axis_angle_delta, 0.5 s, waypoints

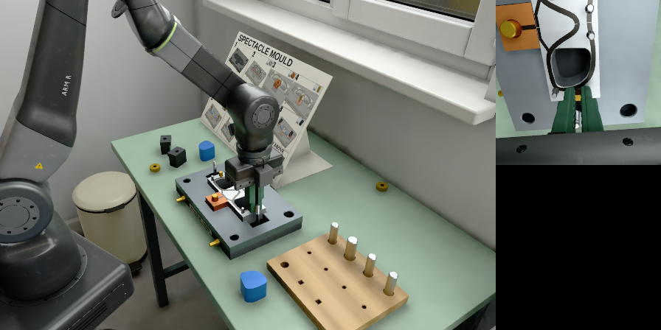R 404 -259 53, 0 -2 -100, 91 -41 0, 6. Camera -166 -630 611, 69 47 -56, 56 -83 0

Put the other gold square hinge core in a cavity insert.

position: 0.0 0.0 -0.1; gripper: 2.1
